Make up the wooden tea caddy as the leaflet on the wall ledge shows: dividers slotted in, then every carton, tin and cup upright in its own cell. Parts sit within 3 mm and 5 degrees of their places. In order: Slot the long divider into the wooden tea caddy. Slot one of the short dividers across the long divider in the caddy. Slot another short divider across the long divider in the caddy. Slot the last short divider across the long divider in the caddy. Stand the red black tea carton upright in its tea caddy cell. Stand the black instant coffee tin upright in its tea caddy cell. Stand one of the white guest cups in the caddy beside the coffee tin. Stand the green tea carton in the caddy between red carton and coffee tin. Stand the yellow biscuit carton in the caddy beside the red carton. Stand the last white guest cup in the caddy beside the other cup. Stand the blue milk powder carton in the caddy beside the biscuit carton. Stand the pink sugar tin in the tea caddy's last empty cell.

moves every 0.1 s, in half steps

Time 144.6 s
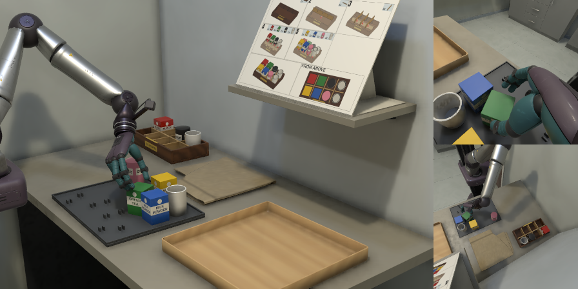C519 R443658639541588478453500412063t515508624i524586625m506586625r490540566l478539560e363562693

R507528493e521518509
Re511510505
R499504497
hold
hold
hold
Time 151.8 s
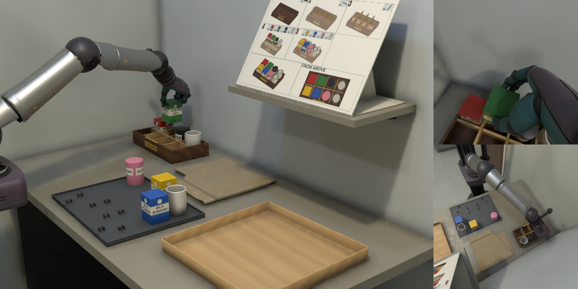C519 R455642789473588539583500556049t515515625i524579625m506579625r490542556l478542551e403577676

R498570496e516530505
R498578499e515536510
R499578497e514536511
R499570497e512534510
R499554497e511528509
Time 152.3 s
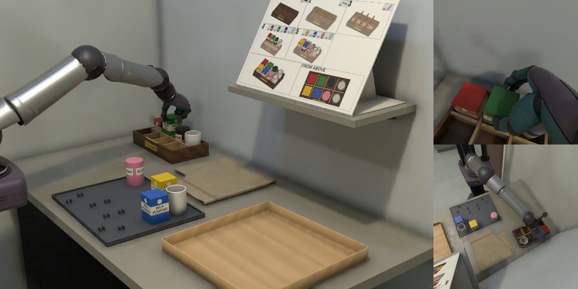C519 R455655789473588539583501556049t515515625i524579625m506579625r490542556l478542551e406584677

R499538497e507522507
R499522497498500499500e502514504
hold
hold
hold
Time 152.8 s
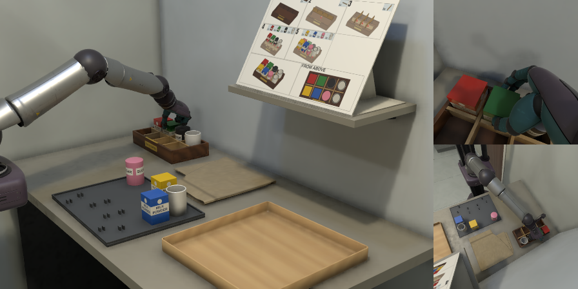C519 R455662789474588538583501556049t515515625i524579625m506579625r490542556l478542551e407586678

hold
R499500497t501505500i499497500m500498500
Rt499500500i500499500m500499500
R499502497t500498500i500502500m500502500
Rt500496500i500504500m500504500
Rt500494500i500506500m500506500r500499502l500499501
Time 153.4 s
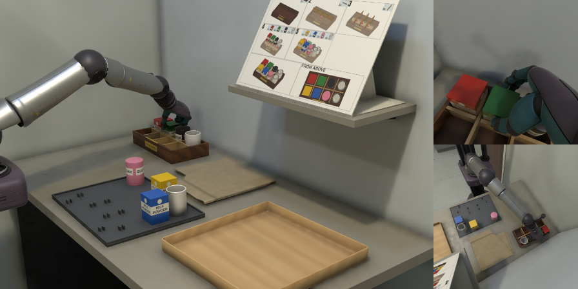C519 R455662789474589538583501556054t516512625i524581625m506581625r490542556l478542551e407586678

Ri500504500m500504500r500498506l501497503
Rt500498500r500499505l500499504
Rl500499503
R499484497r500500502l500501504
R499462497r500500502l501499504
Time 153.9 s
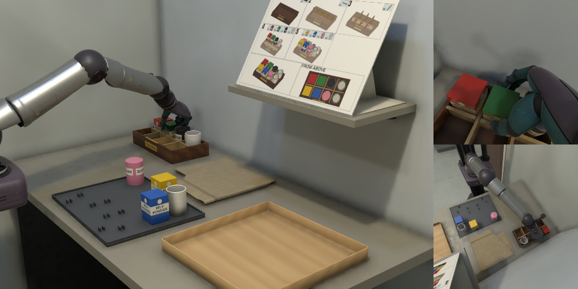C519 R455662789473589538583501556062t515508625i524585625m506585625r490541561l478540556e407586678

R499444494496500495500r500500502l501499504
R496440488486498489500r500500502
R495446471476498482500r500500502
R494456446467498477500r500500502
R495466416464500475500
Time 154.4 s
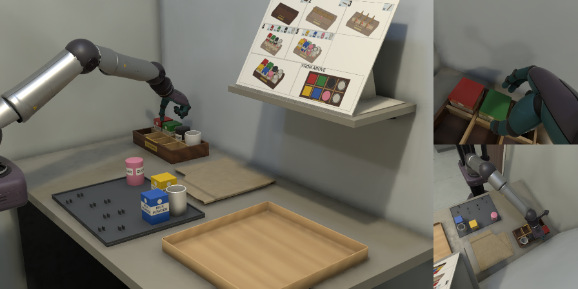C519 R455652785481594528582500557062t515508625i524585625m506585625r490541565l479539560e401577679

R495476390464500475500
R497484372465500477500
R497490365468500479500
R496494362468500479500
R496496362465500477500
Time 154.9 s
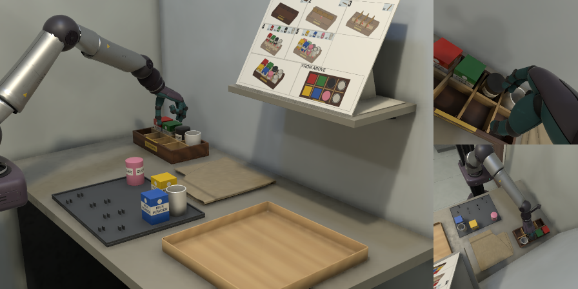C519 R455650760497600505582500557062t515508625i524585625m506585625r490541566l479539560e390560672

R494498361461500475500
R493500363461500472500
R493500363461500472500e438456486
R495500364463498476500e442462487
R496500362466498478500e447466483
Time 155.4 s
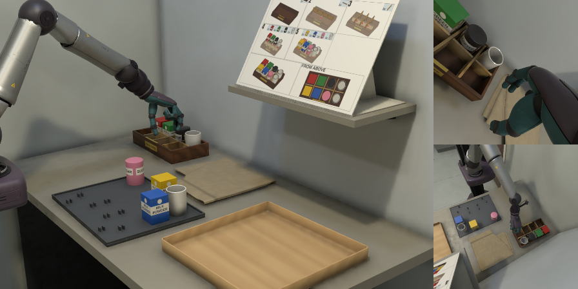C519 R454650731515597479582499557062t515508625i524585625m506585625r490541566l479539560e376549669

R496502362473500483500e449470479
R496502362476500485500e454472475
R495500359480500487500e458474473
R495500359480500487500e460476477
R495502359481500488500
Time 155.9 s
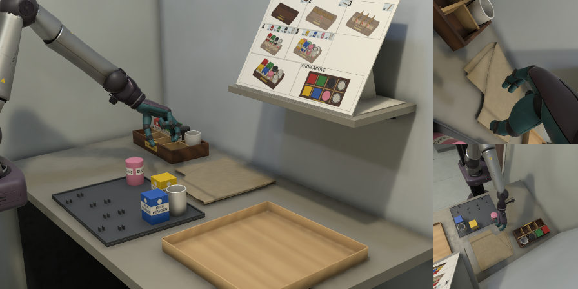C519 R454650702526589463582500557062t515508625i524585625m506585625r490541566l479539560e366543664

R496502362481500488500
R496502362481500488500
R495502364481500488500
R495502368481500488500
R495502385485500490500
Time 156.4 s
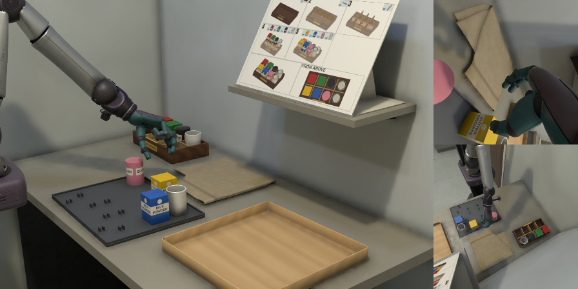C519 R454650674534581452582500558062t515508625i524585625m506585625r490541566l479539560e360540661

R498502411488500492500
R499502442492500495500
R499500468
hold
R499498494
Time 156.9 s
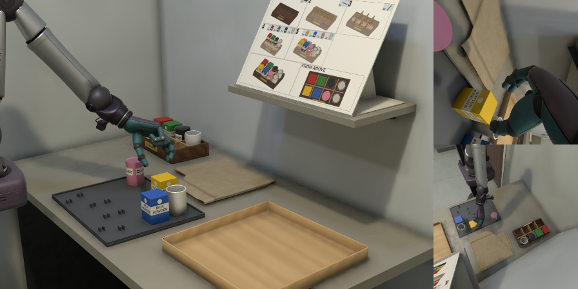C519 R454650662537577448582500558062t515508625i524585625m506585625r490541566l479539560e360539658

hold
hold
R506514487t500499499
R513528475
R519544467
R519550467
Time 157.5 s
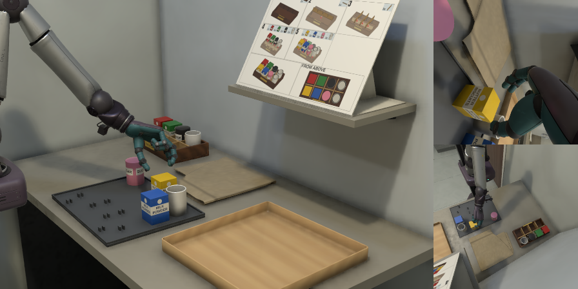C519 R456654659537577447582500557063t515508624i524585625m506585625r490541566l479539560e365540658

R513548475
R509542482
R504528491
hold
hold
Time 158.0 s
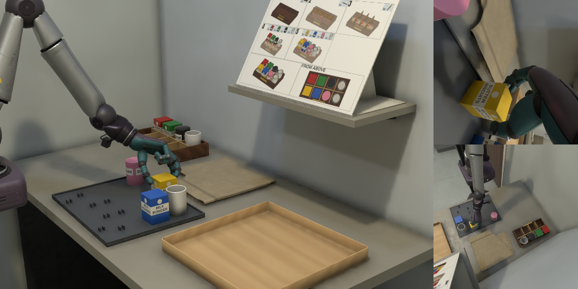C519 R458661656537577447582500558063t515507624i524585625m506585625r490541566l479539560e373543658

R499500497
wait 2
R501500498t500507500i500495500m500495500
hold
R499502497i500495500m500495500
R498502499t500504500i500495500m500495500
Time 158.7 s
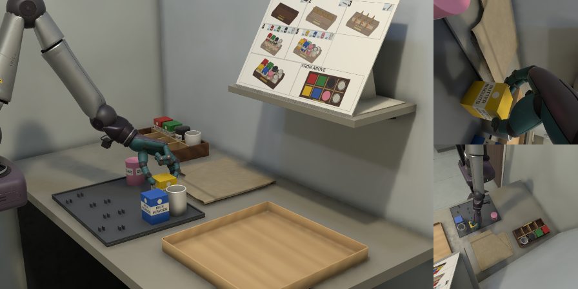C519 R458662656537577447582500557053t515513624i524581625m506581625r490541566l479539560e374544658

R498502499t500499500i500499500m500495500
R498502499t500504500i500499500m500499499
Rt500509500i500498500m500498499r500500498l500501498
Rt501512499i500496500m500497499r500500497l501500497
Rt501510499l501500497
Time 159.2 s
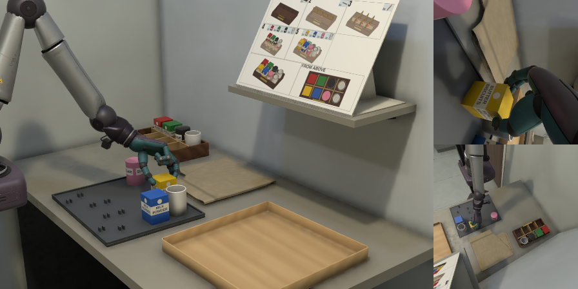C519 R458662656537577447582500557050t515515624i524579625m506579625r490541564l479539558e374544658

Rt501510499i499494499m500494499r500500497l501500497
R498488499r500500497
R498466499502496501500l500500498
R497440505503486502500i500495500r500500497l500500498
R494416517504474505500
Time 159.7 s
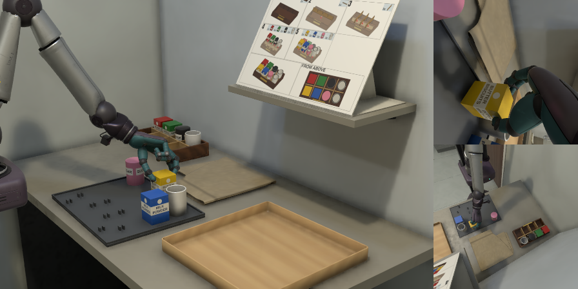C519 R458658656537577449580501560049t515515624i524579625m506578625r490540560l479539554e371542656

R488408540505464508500t501510499r500501497l500501498
R483412567506458509500
R478428593508456510500
R474446611508458510500m500496499r499501499l500501499
R471462622506462509500
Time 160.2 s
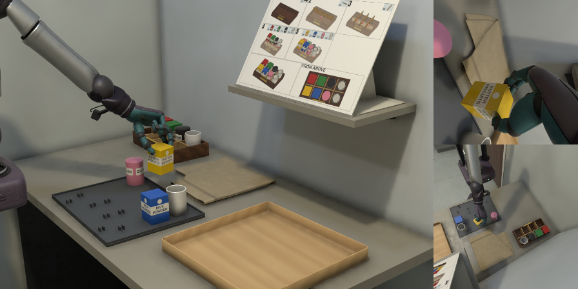C519 R455642671545582463561502579049t515515624i524579625m506578625r490542557l479541552e358536646

R472476629506466509500
R469486633505468508500
R469494633505468508500e509508527
R469498633505468508500e520508520
R471498631506466509500e530510517
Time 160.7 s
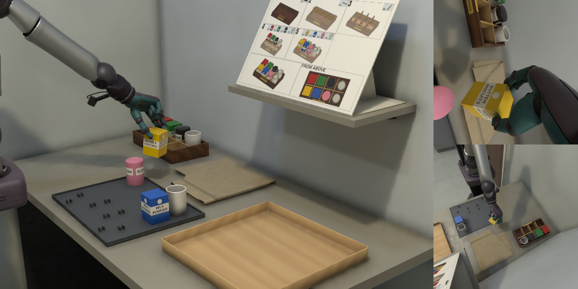C519 R449640698547585477541502591049t515515624i524579625m506579625r490542556l478541551e357537652

R471498631506466509500
R471498631507466507500
R471500631507464504500
R471500631506460499500
R469500633504458493500
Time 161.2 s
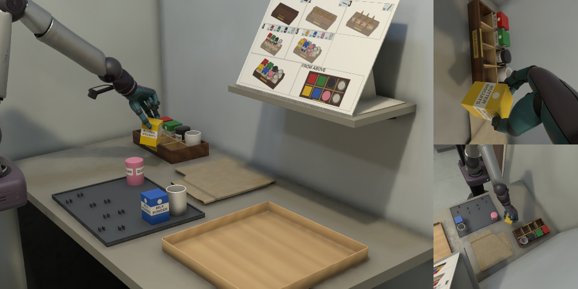C519 R444640726547588492517500599049t515515624i524579626m506579625r490542556l478541551e363540658

R468500631504456491500
R468500631505456489500e555528526
R469500630505456489500e557532530
R470498631505456489500e557538534
R472498629503456488500e551542542
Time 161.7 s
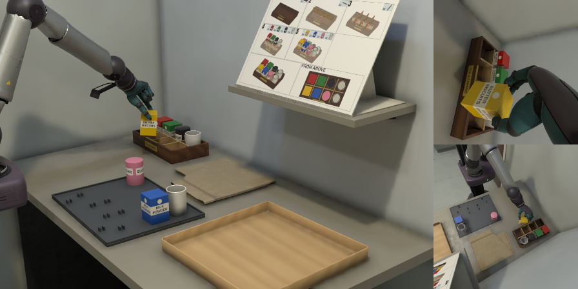C519 R438641754554584509486498599049t515515624i524579625m506579625r490542556l478541551e373546664

R470500631503456488500
R472500629503456488500
R471500626505456489500
R473500620505458489500
R476500604504464491500
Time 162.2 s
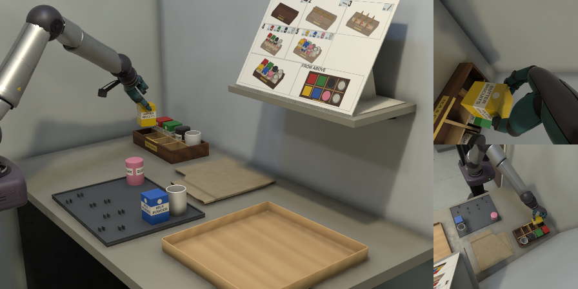C519 R432641782555579527456499590049t515515624i524579625m506579625r490542556l478541551e381556675

R481500581503472492500
R488498552503482495500
R494498525502490497500
hold
hold
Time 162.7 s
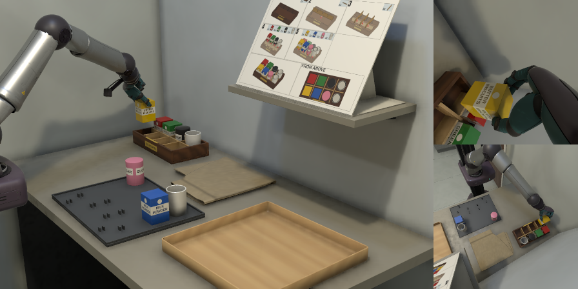C519 R430641793553577535444500583049t515515624i524579625m506579625r490542556l478541551e383562682

hold
hold
R501520498499500502500
R503542499498498503500
R503568499
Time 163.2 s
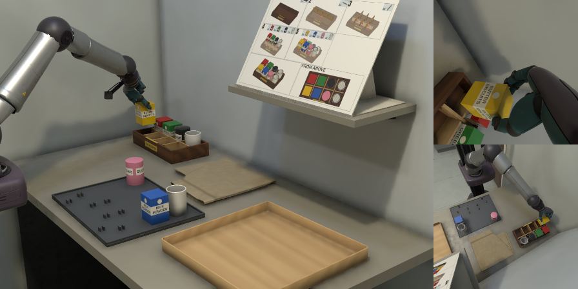C519 R430645794552577535444500583049t515515624i524579625m506579625r490542556l478541551e384564683

R504580498
R502578497
R500570496
R499554497
R499538497
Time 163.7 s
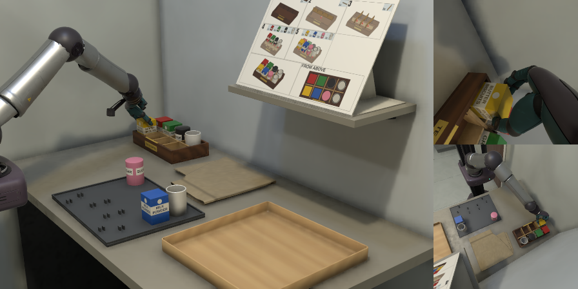C519 R430660794552578535444500583049t515515624i524579625m506579625r490542556l478541551e390571685

R499520497
R499508497
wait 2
R499500497t501508499i499496499m500497500r500501499
R499502497t500503500i500499500m500499500r500501500
Rt500499500i500501500m500501500r500499500
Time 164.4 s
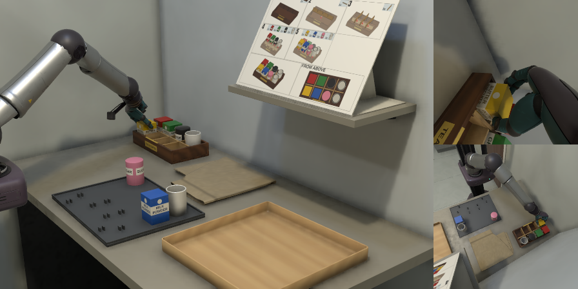C519 R430662794552578535444500583050t515514624i524579625m506579625r490543556l478541551e392573685

Rt500497500i500503500m500503500r500499500
Rt500495500i500505500m500505500
Rt500495500i500505500m500505500r500500503l500499502
Ri500503500m500503500r500499504l500498505
Rt500499500r500499507l500499504
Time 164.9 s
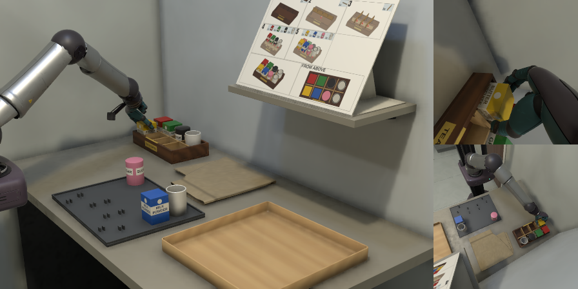C519 R430663794552578535444500583061t515509624i524585625m506585625r490541560l478539555e392573685

hold
R499492497r500500504l501500502
R499472497
R499452497501502503500r500500502
R500444493503512507500l500500502
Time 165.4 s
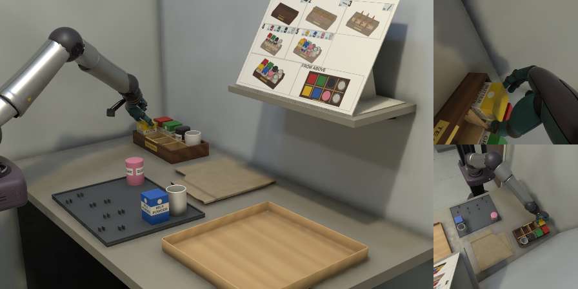C519 R430658794552578535444500583061t515509624i524585625m507585625r490540565l479539557e390571685

R503448485506524513500
R507460471508534517500
R510468454510540521500
R514476433510542521500
R519480415510544521500
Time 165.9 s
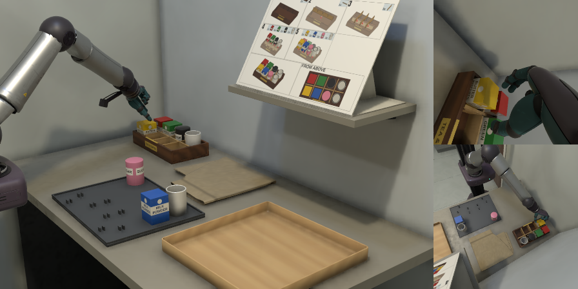C519 R432651786549583527467489594061t515509624i524585625m506585625r490540566l478539559e387563680

R524484392510544521500
R528488375509544523500
R531490363509540523500e559476371
R530492360509538520500e555486367
R528494368509538520500
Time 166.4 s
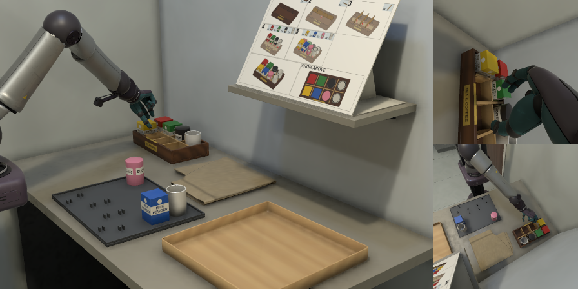C519 R438649760543588520498479598061t515509624i524585625m506585625r490540566l478539559e396557657

R527496377509540520500
R525496383510542521500
R526498386509544523500
R525498388509544523500e495488419
R526498389509544523500e485484426
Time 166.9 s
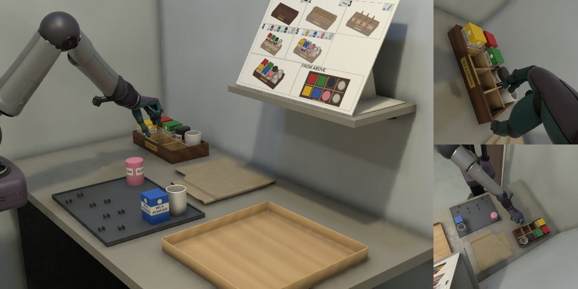C519 R443649736534593514530475592061t515509624i524585625m506585625r490540566l478539559e400555635

R525500388509544523500e481482430
R525500388510544521500e473480435
R525500388510544521500e468480439
R525498388510544521500e467480441
R525498388513544520500e470488433
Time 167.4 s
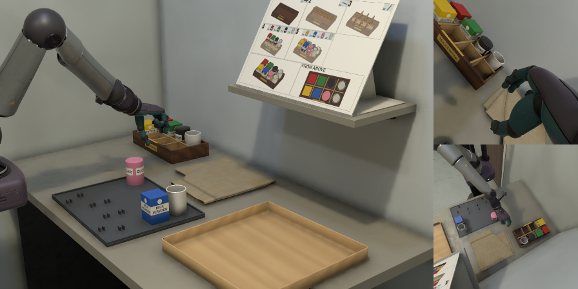C519 R448649714524596512561475576061t515509624i524585625m507585625r490540566l478539559e395552621

R525498388517542518500e476498423
R525500388519542515500e479506418
R524500389519544515500e476508418
R524500389519544515500e473510421
R524500389519544515500e468508425
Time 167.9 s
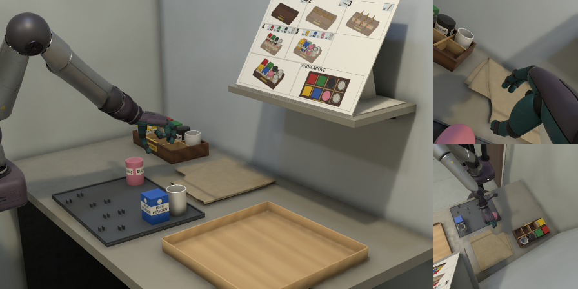C519 R452649693518597518581475553061t515509624i524585625m506585625r490540566l478539559e390552605

R521500390520544513500e464508430
R521498390520544513500
R521500390520544513500
R524498389520544513500
R523500391522544514500
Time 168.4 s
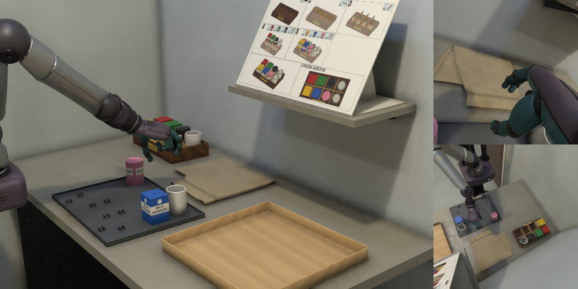C519 R458649669516595528596479518061t515509624i524585625m506585625r490540566l478539559e382554591

R521500390521542516500e453496465
R521500390519542515500e454492475
R522500388519544515500e455488485
R521500390520544513500e459488490
R521500390520544513500e462486497
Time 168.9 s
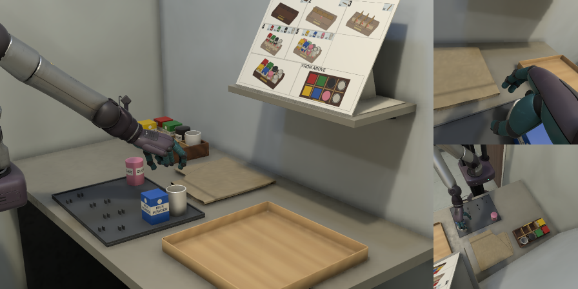C519 R462649647516591537598489485061t515509624i524585625m507585625r490540566l478539559e373553585

R520498394519542512500e468482506
R521498401519540512500e475482513
R516500420514532511500e483482515
R512500441511524509500e490486515
R506500466e495492511
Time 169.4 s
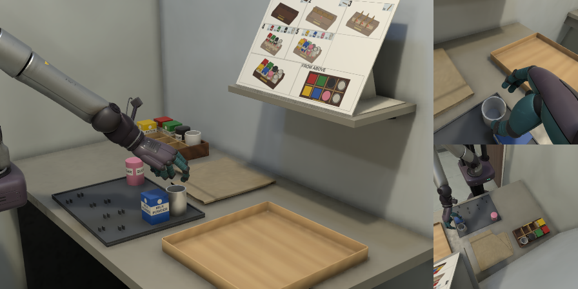C519 R466649630518588543592500462061t515509624i524585625m506585625r490540566l478539559e368550587

R503498485502506501500e497496508
hold
hold
hold
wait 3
R498500503
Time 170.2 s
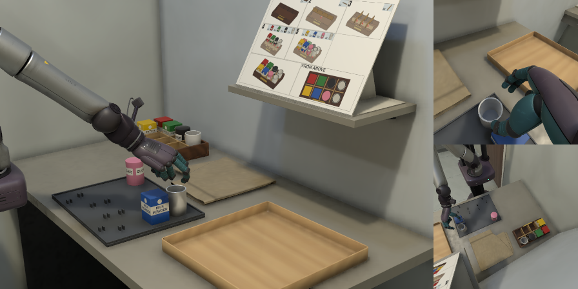C519 R466649629519588543592500460061t515509624i524585625m506585625r490540566l478539559e368549588

hold
hold
hold
R501518510t500498500i500501500m500501500
R504536519
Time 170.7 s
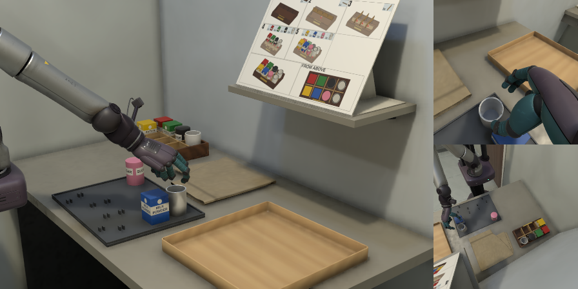C519 R466650629519588543592500460062t515509624i524585625m507585625r490540566l478539559e368550587

R509550527t500499500i500501500m500501500
R510554525
R509550520
R504544512
R502528508
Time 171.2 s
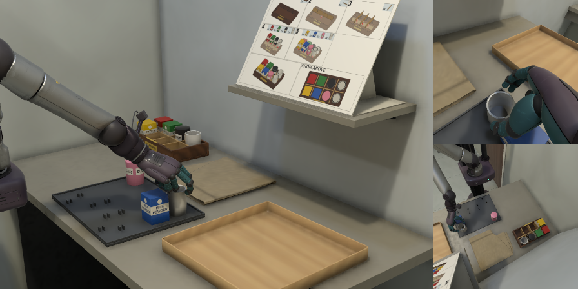C519 R468660634519588543592500461064t515507624i524586625m507586625r490540566l478539559e377562576

R500514504
hold
hold
hold
R498500499t500505500i500490500m500490500
R498502499
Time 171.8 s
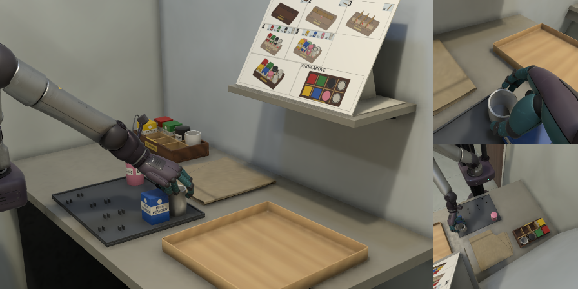C519 R468662634519588543592500460060t515508624i524584626m507584625r490540566l478539559e379565575

R498504499t500505500i500495500m500495500
Rt500504500i500497500m500497500
R497502501t500502500
Rt500506499i499496499m500496499r500500498l501500499
Rt500510499i499495499m500495498r500500497l501500497
R499500502m500495499
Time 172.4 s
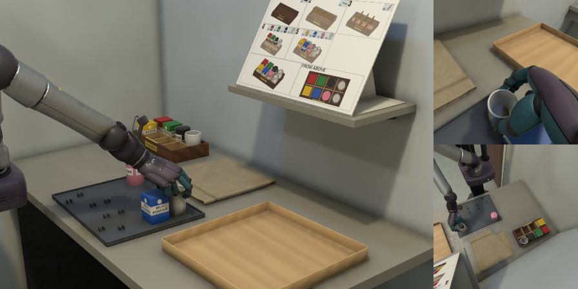C519 R468663634519588543592500460049t515513624i524576625m507577625r490540564l479539558e379565574

Rt500511499i500494499m500494499r500500497l501500498
Rr500500497l500500498
R498488503l500500498
R498470511i499495500r500500497l500500498
R496456536500496500500
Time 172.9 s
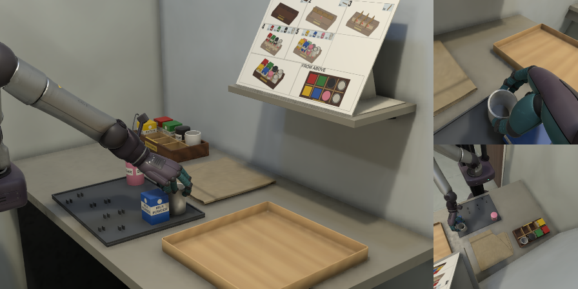C519 R468660635519588543592500460048t514513624i524576625m507576625r490540560l479540554e379564575

R493450569500494500500r500501497l500501498
R491456603500494500500e520462561
R489464624500494500500
R488472633500494500500t501511499r500501498l500501499
R489476636
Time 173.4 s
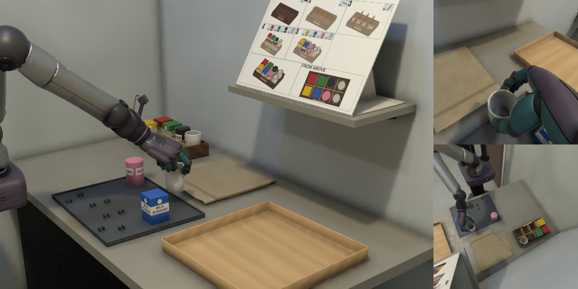C519 R467653656517588544593500464048t514513624i524576625m507576625r490541557l478541552e383557587

R488478637500496500500
R488480637500496500500r499502499l500501499
R488482637500494500500
R488484637500494500500
R488484637500494500500e561516575
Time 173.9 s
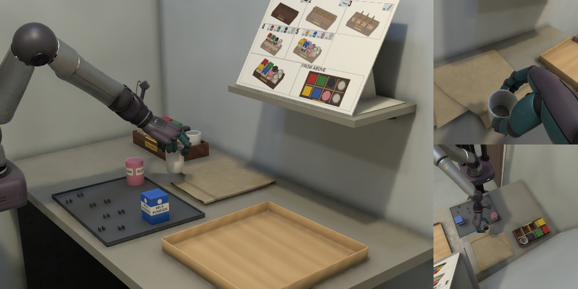C519 R465649685515588544595500468048t514513624i524576625m507576625r490543555l478542551e394558601

R488484637500494500500e559520578
R486484636500494500500e557524582
R486484636500494500500e551524587
R486484636501494498500e546526591
R488484637501494498500e541530595
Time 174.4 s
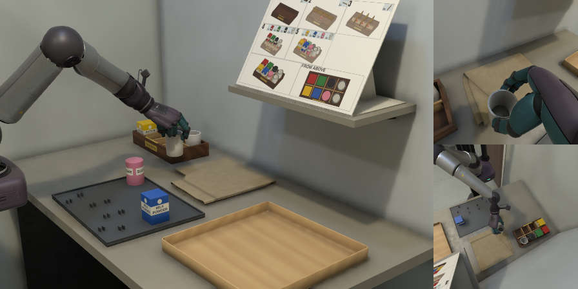C519 R463647713513589545596500472048t514513624i524576625m507576625r490543555l478542551e406562617

R488484637501494498500e537532598
R488482637500494500500e533534600
R488482633500494500500e528536601
R488484626e520536598
R490486608500496500500e513532587
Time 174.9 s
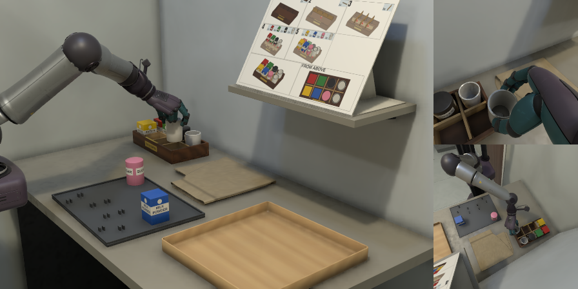C519 R461644740511589545597500475048t514513624i524576625m507576625r490543555l478542551e412569638

R492488583t502511499m499495499e509526568
R494492553
hold
R498496511
hold
